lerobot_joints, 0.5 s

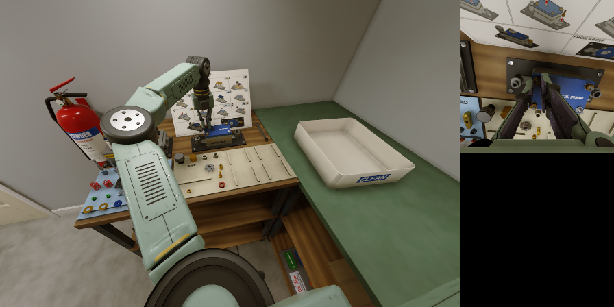R joints -24 108 95 61 72 94 -41, 860 -84 98, 0 0 -100, 6 -100 0, 12. Torso joints 598. Camera 234 -23 511, 68 -20 -70, -28 -96 0
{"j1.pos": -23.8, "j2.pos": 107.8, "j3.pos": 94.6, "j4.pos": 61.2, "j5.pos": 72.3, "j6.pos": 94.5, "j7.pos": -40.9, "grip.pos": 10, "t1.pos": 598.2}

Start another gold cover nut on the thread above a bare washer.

{"j1.pos": -23.9, "j2.pos": 105.4, "j3.pos": 90.8, "j4.pos": 60.2, "j5.pos": 76.1, "j6.pos": 96.7, "j7.pos": 20.8, "grip.pos": 5, "t1.pos": 598.1}
